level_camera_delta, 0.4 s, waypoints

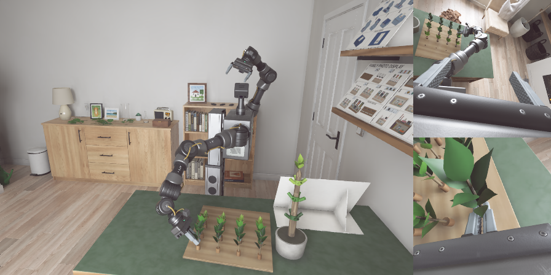R -35 775 958, 69 69 -21, -30 0 -96, 5. L 178 94 1576, -48 59 -65, -88 -35 33, 110. Base. Camera 1627, 0 29 96, 100 -1 0

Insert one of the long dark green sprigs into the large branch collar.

R521403504520503506495 L500500500 B500500500
